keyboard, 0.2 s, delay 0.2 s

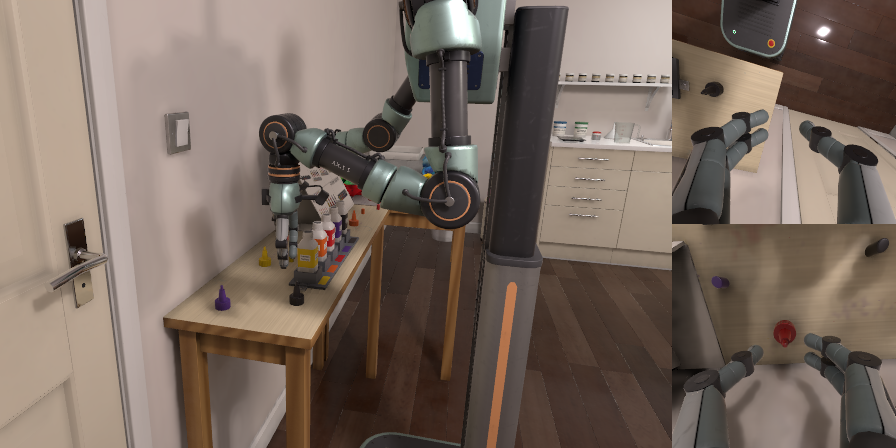R -163 437 1523, -3 100 1, -25 0 -97, 45, tips 0 -32 146, 12 30 147, -12 30 147. L -92 330 892, 0 100 0, -2 0 -100, 34, tips 0 26 145, 12 -25 146, -12 -25 146. Base. Camera 513, 1 28 96, 100 -2 0

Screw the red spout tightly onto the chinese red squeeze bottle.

R> d1 f21
